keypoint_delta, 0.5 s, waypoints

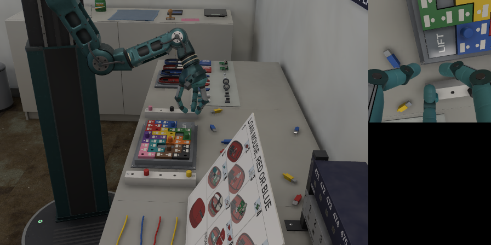R 32 610 1246, -1 100 -1, -74 0 67, 31, tips 0 -24 153, 21 12 153, -20 12 153. Base. Camera 687, 0 47 88, 100 0 0

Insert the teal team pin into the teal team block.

R505510577511500505493500497t500500500i500500500m499501501 B500500500
